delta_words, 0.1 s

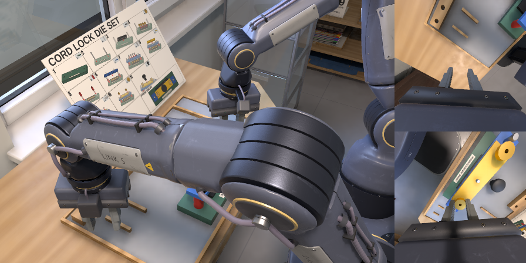R 82 609 675, 0 100 0, -97 0 -22, 25. L -169 579 395, 0 100 0, 100 0 1, 35. Base. Camera 740, 0 67 74, 100 0 0

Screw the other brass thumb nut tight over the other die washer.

R up 1 cw 30 close 7 L right 0 B500500500
